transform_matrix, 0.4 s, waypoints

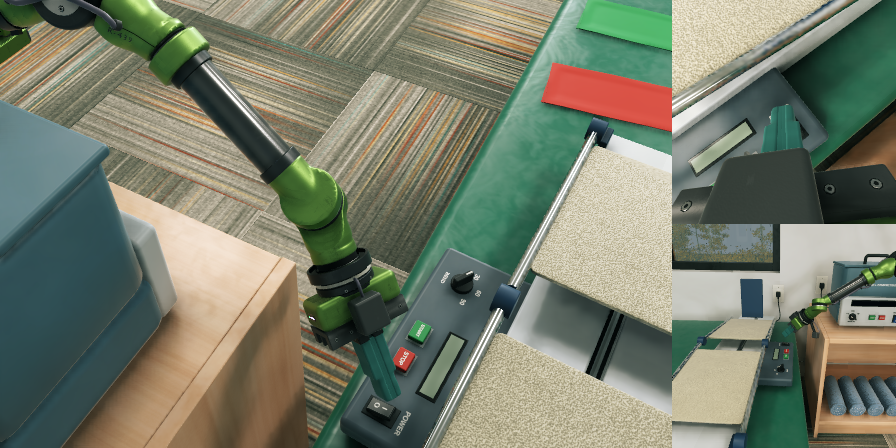R 673 22 101, 59 -35 -72, -51 -86 0, 0. Camera 774 -291 779, -29 56 -77, 88 47 0
matrix: 0.623 -0.512 0.591 0.673 -0.370 -0.859 -0.355 0.022 0.689 0.002 -0.724 0.101; gripper: 0.000

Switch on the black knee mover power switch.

matrix: 0.623 -0.512 0.591 0.679 -0.371 -0.859 -0.354 0.019 0.689 0.001 -0.725 0.089
